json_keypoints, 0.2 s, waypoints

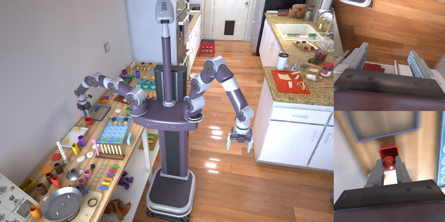R -80 -712 91, -1 0 -100, 0 100 0, 29. L 295 456 293, 0 0 -100, 0 100 0, 94. Base. Camera 1200 322 1154, -79 -21 -58, -23 97 -5
{"right": {"points": [-79.8, -711.6, 211.5, -80.6, -736.7, 91.6, -80.3, -687.5, 91.4]}, "left": {"points": [295.2, 456.4, 413.5, 295.2, 513.4, 293.5, 295.1, 399.4, 293.5]}, "base": [0.0, 0.0, 0.000]}

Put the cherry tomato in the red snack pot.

{"right": {"points": [-78.9, -709.9, 199.9, -79.2, -735.3, 80.2, -79.4, -687.4, 79.6]}, "left": {"points": [294.7, 456.5, 413.7, 294.5, 513.4, 293.6, 294.5, 399.4, 293.8]}, "base": [0.6, 0.1, 0.000]}
